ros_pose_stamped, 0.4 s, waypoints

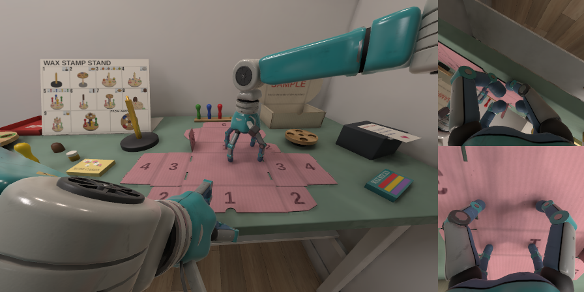R 549 -99 864, 1 1 -100, 71 71 1, 104, tips 0 -60 123, 59 0 123, 0 57 123, -59 0 122. L 328 12 856, 59 -26 -76, -70 30 -65, 3, tips 0 -4 121, 19 0 91, 0 -20 91, -19 0 91. Base. Head -3 30. Camera 163 -4 1105, 87 -5 -50, -5 -100 0
right_pose: {position: {x: 0.5492, y: -0.0989, z: 0.8640}, orientation: {x: 0.382, y: 0.924, z: 0.006, w: 0.001}}
right_gripper: {position: 0.1041}
right_thumb: {thumb_x: 0.0000, thumb_y: -0.0605, thumb_z: 0.1226}
right_index: {index_x: 0.0587, index_y: 0.0000, index_z: 0.1226}
right_middle: {middle_x: 0.0000, middle_y: 0.0570, middle_z: 0.1231}
right_ring: {ring_x: -0.0591, ring_y: 0.0000, ring_z: 0.1223}
left_pose: {position: {x: 0.3285, y: 0.0120, z: 0.8562}, orientation: {x: -0.518, y: 0.783, z: -0.290, w: 0.187}}
left_gripper: {position: 0.0028}
left_thumb: {thumb_x: 0.0000, thumb_y: -0.0036, thumb_z: 0.1211}
left_index: {index_x: 0.0189, index_y: 0.0000, index_z: 0.0908}
left_middle: {middle_x: 0.0000, middle_y: -0.0198, middle_z: 0.0911}
left_ring: {ring_x: -0.0194, ring_y: 0.0000, ring_z: 0.0907}
base: {forward: 0.0000, left: 0.0000, turn_left: 0.000}
head: {pan: -0.054, tilt: 0.524}

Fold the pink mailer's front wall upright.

right_pose: {position: {x: 0.5458, y: -0.1003, z: 0.8442}, orientation: {x: 0.378, y: 0.926, z: 0.006, w: -0.004}}
right_gripper: {position: 0.1021}
right_thumb: {thumb_x: 0.0000, thumb_y: -0.0580, thumb_z: 0.1238}
right_index: {index_x: 0.0572, index_y: 0.0000, index_z: 0.1236}
right_middle: {middle_x: 0.0000, middle_y: 0.0565, middle_z: 0.1237}
right_ring: {ring_x: -0.0566, ring_y: 0.0000, ring_z: 0.1235}
left_pose: {position: {x: 0.3439, y: 0.0115, z: 0.8522}, orientation: {x: -0.517, y: 0.784, z: -0.290, w: 0.186}}
left_gripper: {position: 0.0115}
left_thumb: {thumb_x: 0.0000, thumb_y: 0.0046, thumb_z: 0.1247}
left_index: {index_x: 0.0190, index_y: 0.0000, index_z: 0.0907}
left_middle: {middle_x: 0.0000, middle_y: -0.0197, middle_z: 0.0911}
left_ring: {ring_x: -0.0195, ring_y: 0.0000, ring_z: 0.0906}
